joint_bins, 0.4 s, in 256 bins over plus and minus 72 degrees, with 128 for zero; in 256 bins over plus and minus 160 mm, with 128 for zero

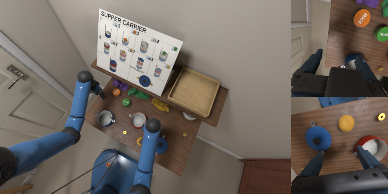R joints -16 6 106 0 -112 16, 449 -107 118, 0 0 -100, 0 100 0, 94. L joints 16 16 98 0 -114 -16, 503 337 146, 0 0 -100, 0 -100 0, 94. Torso joints 751. Base. Camera 293 -133 1037, 36 17 -92, 47 -88 2

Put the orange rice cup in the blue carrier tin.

128 128 128 128 128 128 255 123 127 116 128 140 133 228 128 128 128 128
